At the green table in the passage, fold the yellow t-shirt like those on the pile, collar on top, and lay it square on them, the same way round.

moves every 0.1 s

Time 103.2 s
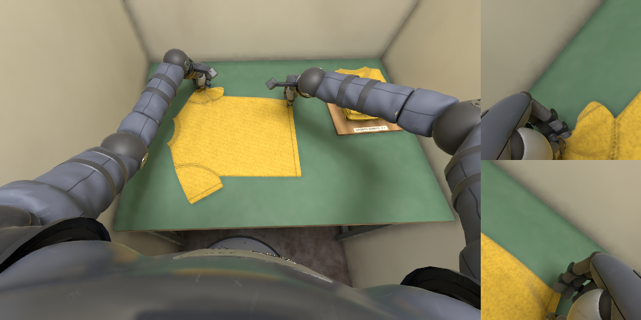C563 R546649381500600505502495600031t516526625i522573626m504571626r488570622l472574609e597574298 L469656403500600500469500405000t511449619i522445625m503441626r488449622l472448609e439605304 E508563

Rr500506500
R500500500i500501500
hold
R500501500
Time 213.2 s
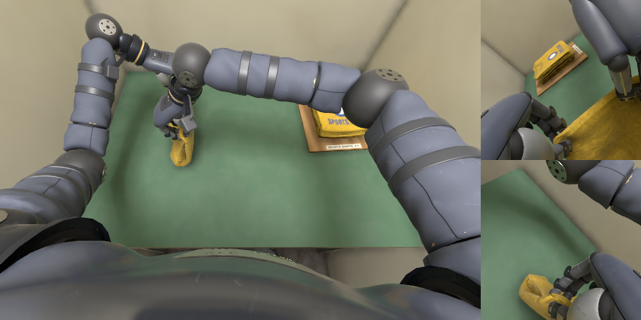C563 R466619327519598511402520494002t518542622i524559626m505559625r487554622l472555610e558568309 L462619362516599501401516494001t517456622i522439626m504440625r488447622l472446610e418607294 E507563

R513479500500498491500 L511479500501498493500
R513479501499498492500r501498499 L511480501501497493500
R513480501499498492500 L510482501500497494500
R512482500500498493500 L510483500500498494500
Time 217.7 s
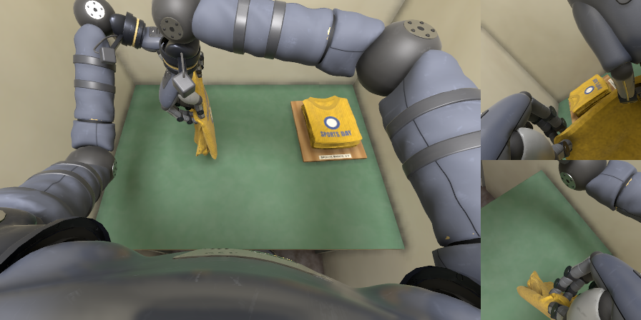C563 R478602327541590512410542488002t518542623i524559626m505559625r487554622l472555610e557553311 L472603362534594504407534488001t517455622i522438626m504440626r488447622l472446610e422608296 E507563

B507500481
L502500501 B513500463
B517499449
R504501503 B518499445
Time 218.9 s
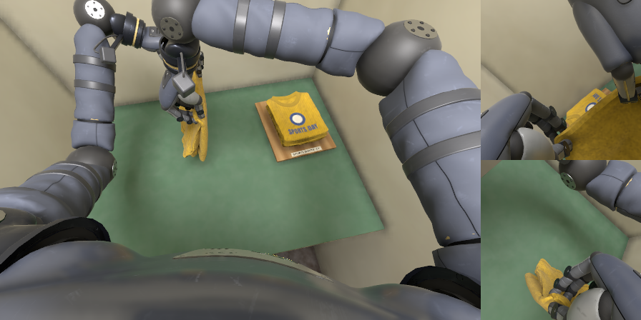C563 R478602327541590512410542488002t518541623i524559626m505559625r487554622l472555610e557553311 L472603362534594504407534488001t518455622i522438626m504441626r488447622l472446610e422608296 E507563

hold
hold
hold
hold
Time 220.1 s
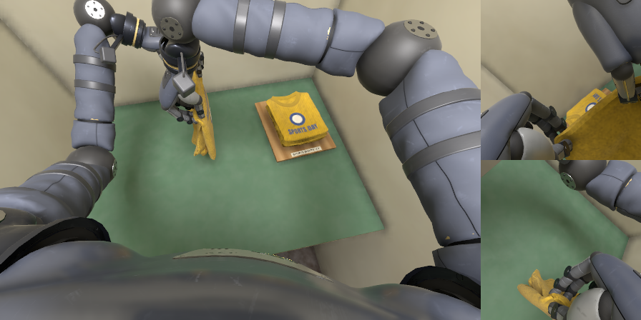C563 R478602327541590512410542488002t518541623i524559626m505559625r487554622l472555610e557553311 L472603362534594504407534488001t518455622i522438626m504441626r488447622l472446610e422608296 E507563

hold
hold
hold
hold
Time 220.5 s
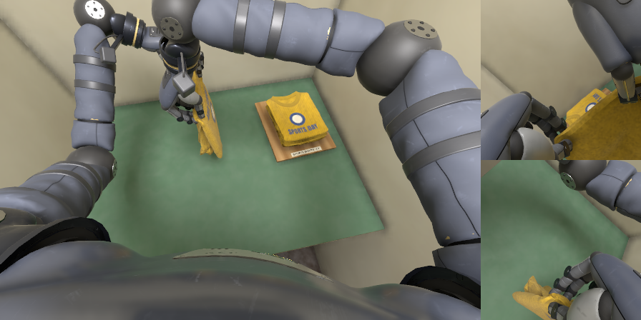C563 R478602327541590512410542488002t518541623i524559626m505559625r487554622l472555610e557553311 L472603362534594504407534488001t518455622i522438626m504441626r488447622l472446610e423608296 E507563

hold
hold
hold
hold
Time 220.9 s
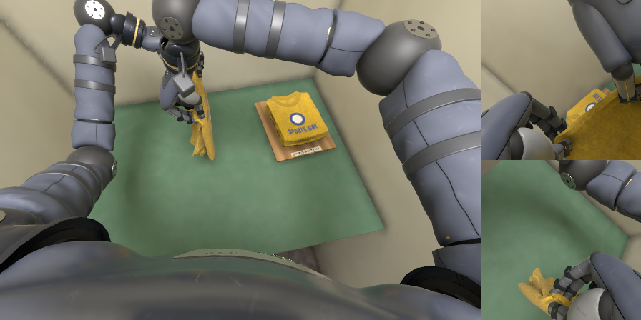C563 R478602327541590512410542488002t518541623i524559626m505559625r487554622l472555610e557553311 L472603362534594504407534488001t518455622i522438626m504441626r488447622l472446610e423608296 E507563

hold
hold
hold
hold
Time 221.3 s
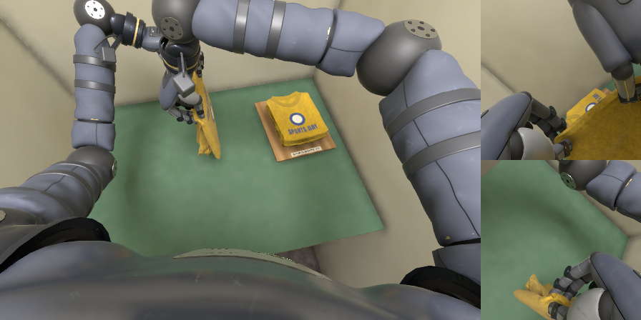C563 R478602327541590512410542488002t518541623i524559626m505559625r487554622l472555610e557553311 L472603362534594504407534488001t518455622i522438626m504441626r488447622l472446610e423608296 E507563

hold
hold
hold
hold
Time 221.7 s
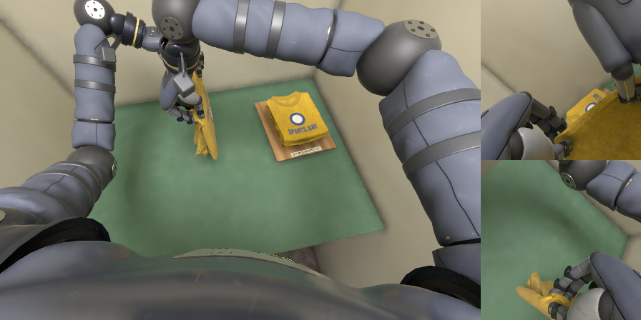C563 R478602327541590512410542488002t518541623i524559626m505559625r487554622l472555610e557553311 L472603362534594504407534488001t518455622i522438626m504441626r488447622l472446610e423608296 E507563

hold
hold
hold
hold
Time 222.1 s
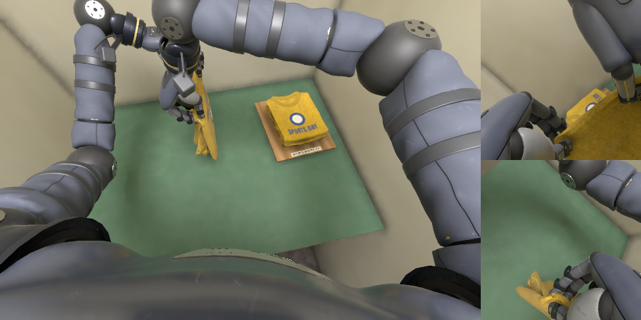C563 R478602327541590512410542488002t518541623i524559626m505559625r487554622l472555610e557553311 L472603362534594504407534488001t518455622i522438626m504441626r488447622l472446610e423608296 E507563

hold
hold
hold
hold
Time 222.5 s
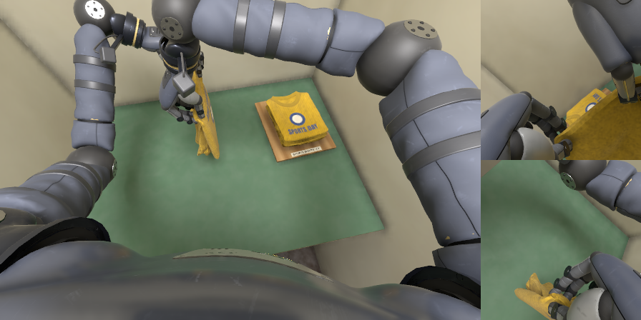C563 R478602327541590512410542488002t518541623i524559626m505559625r487554622l472555610e557553311 L472603362534594504407534488001t518455622i522438626m504441626r488447622l472446610e423608296 E507563

hold
hold
hold
hold
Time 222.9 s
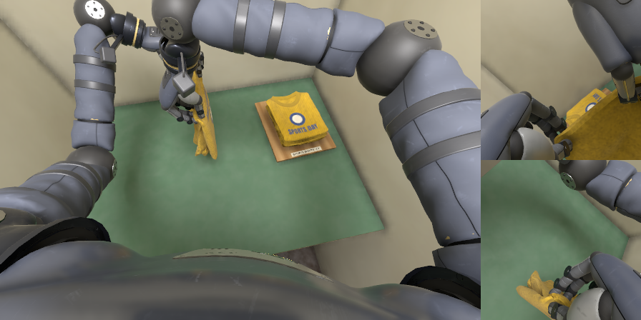C563 R478602327541590512410542488002t518541623i524559626m505559625r487554622l472555610e557553311 L472603362534594504407534488001t518455622i522438626m504441626r488447622l472446610e423608296 E507563

hold
hold
hold
hold
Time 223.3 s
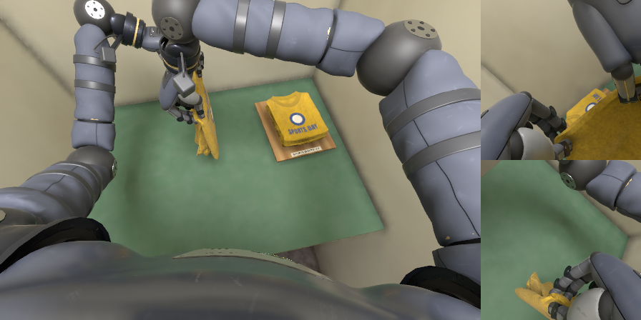C563 R478602327541590512410542488002t518541623i524559626m505559625r487554622l472555610e557553311 L472603362534594504407534488001t518455622i522438626m504441626r488447622l472446610e423608296 E507563

hold
hold
hold
R504499501500498498500 L501500501500498499500
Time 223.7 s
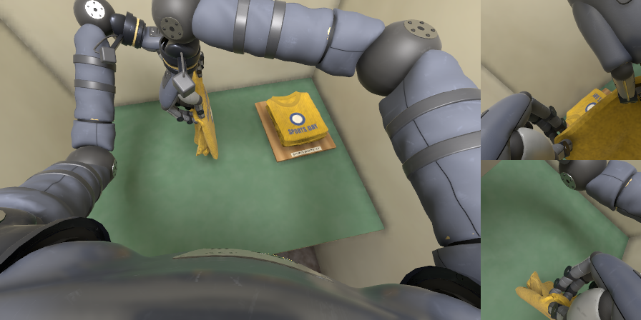C563 R479602327541590512410543488002t518541623i524559626m505559625r487554622l472555610e557553311 L472603363534594504407534488001t518455622i522438626m504441626r488447622l472446610e423608296 E507563

R507499503499496496500 L502500502500496498500
R509499504499496496500 L503500503500495497500
R510499505499496495500 L503499503500495497500
R511499506500495494500 L503499503501494497500t502473485
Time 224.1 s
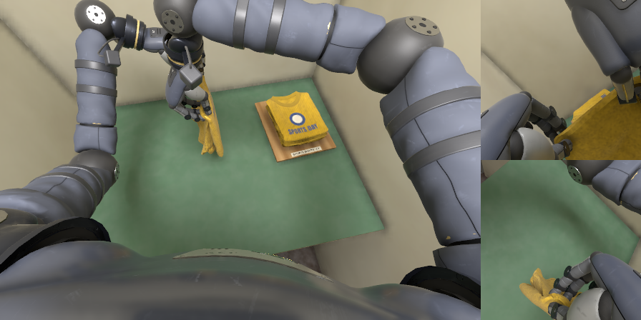C563 R483602329547587514415549481002t518541623i524559626m505559625r488554622l472555610e557552311 L473602364537593507409538481001t518455622i522438627m504441626r488447622l472446610e423609295 E507563

R511499506500494494500 L503500503501493497500
R513499506500494494500 L503500504501493497500
R514500507500493493500 L504499504501493497500i498524490
R514500508501493493500 L505499504501492496500
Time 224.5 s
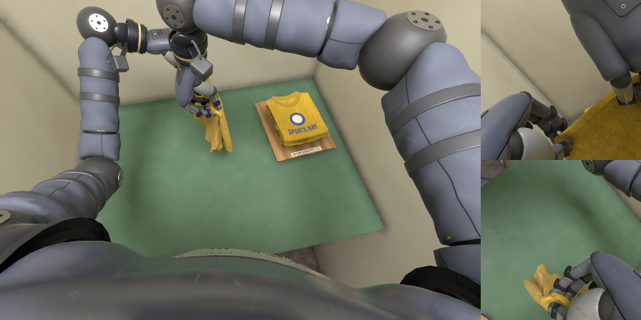C563 R489601333553582519422557473002t518541623i524559626m505559625r488554622l472555610e556550311 L475602366540591513414542472001t519455622i526439626m504441626r488447622l472446610e425612292 E507563

R515499508501493493500 L505499504501492496500i496523490r500501500
R516499509501493493500m500489496 L505500504501491496500t500473485m500510495
R517499510501493492500 L506499505501491496500l500501500
R517500511502492492500 L506499505501491497500i499525490
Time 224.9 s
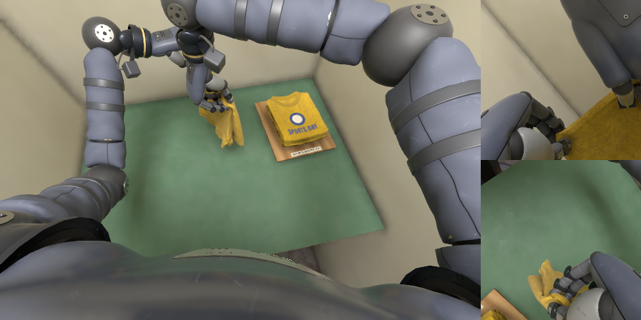C563 R496601337560576527432565466002t518541623i524558625m505558625r488554622l472555610e556548311 L477602368544588519421548461000t517453621i518437626m504447623r488448622l472446610e427615289 E507563

R517500512502491493500i496479491m500489495l500499500 L506500505502490497500
R518499513503491493500r500498500 L507500505502490496500
R519499513503492492500 L507500504502490496500
R519500513503491493500t502531483 L508499504503490497500
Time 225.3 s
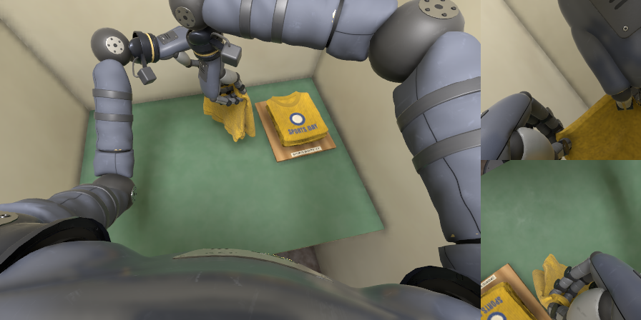C563 R504600344563568538445574461002t518541623i523558625m504558625r487553622l472554610e558546311 L480602370545585529430553452000t518453621i516437626m504447623r488448622l472447610e431619285 E507563

R519500514504491494500 L508500505503489497500
R520500515504491494500e509492500 L509500505502489497500e508507490
R520500515504491494500 L510500504502489497500e501505490
R519500516504490494500 L510500505503489497500e498504491
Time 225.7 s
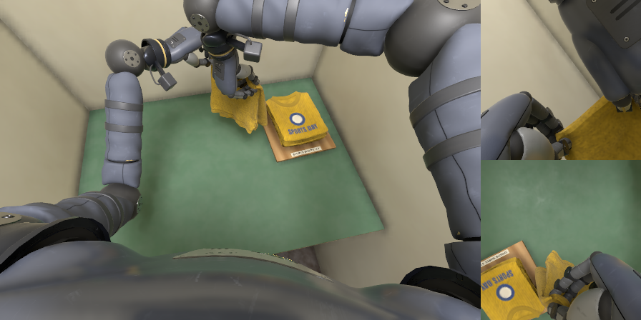C563 R511600350563561549456579459002t518541623i523558625m504558625r487553622l472554610e562544311 L484602373543582537440557444000t518453621i516437626m504447623r488448622l472447610e434622280 E507563

R519501516504490495500 L510501505503489498500e498504492
R519501516505491495500 L510501505503489498500e501504493
R520500517505491496500 L511500505503489498500e503503494
R520500518505490496500 L512500505502489498500e506503495
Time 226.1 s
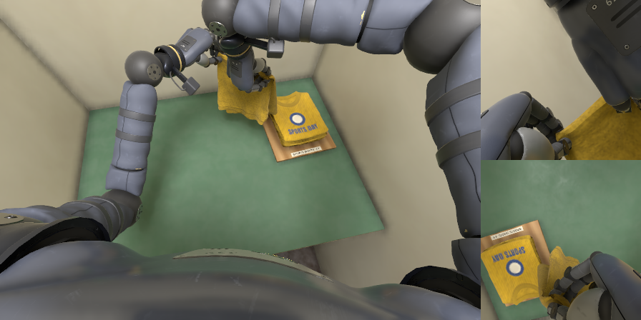C563 R519600358558552562468585458002t518541623i523558625m504558625r487553622l472554610e567542310 L488602375539579548452561437000t518453621i516437626m504447623r488448622l472447610e434623277 E507563

R519501518505491496500t502532483 L512500505503489498500e509503495
R518501518504491497500 L511500505503489498500e511504496
R517500518504491498500 L511500505503489499500e513504497
R517500518505491498500 L512500505502490499500e515503497
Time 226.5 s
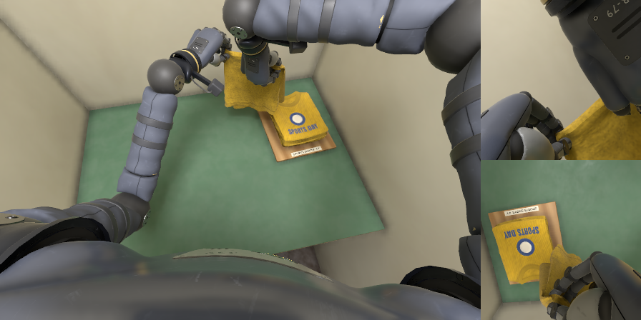C563 R528600367550544574479590461002t518541623i523558625m504558625r487553622l472554610e573541310 L494602378532575558466566433000t518453621i516437626m504447623r488448622l472447610e439625276 E507563

R517500518505492498500r500498499 L512501505502490499500e517502497
R516500517504492498500 L512501505502490499500e520503496
R515500517504492499500 L511501505502491499500e523503496
R514500517504492499500 L511500505503491500500e524502496
